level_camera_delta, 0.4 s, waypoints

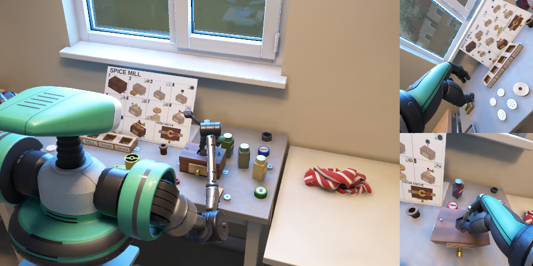R 13 951 1303, -34 91 24, 54 -2 84, 0, tips 15 37 124, 16 57 125, 6 45 63, -10 42 56, -22 42 51. L -591 815 1323, -6 89 44, -56 34 -76, 36, tips 15 -22 124, 24 -72 126, 6 -72 125, -10 -40 66, -21 -39 60. Base. Camera 1064, 0 57 83, 100 0 0

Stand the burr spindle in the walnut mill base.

R500506499500500500501t504525490i505476489m500499500r500500500l500500500 L500500500t500499500i500501500r500500500l500500500 B500500500
